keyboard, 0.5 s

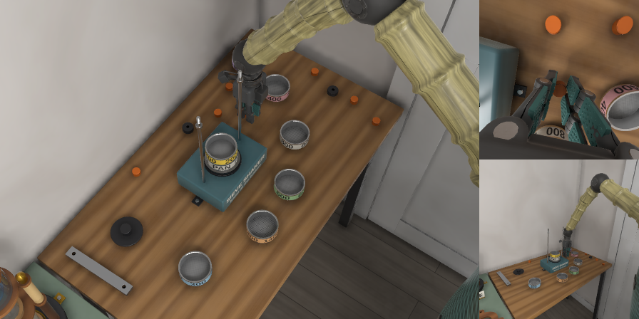R 29 1413 1006, 0 100 1, 58 0 82, 18. Camera 1458, 0 86 52, 100 0 0

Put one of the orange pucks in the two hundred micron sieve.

> a88 r63 s21 x8
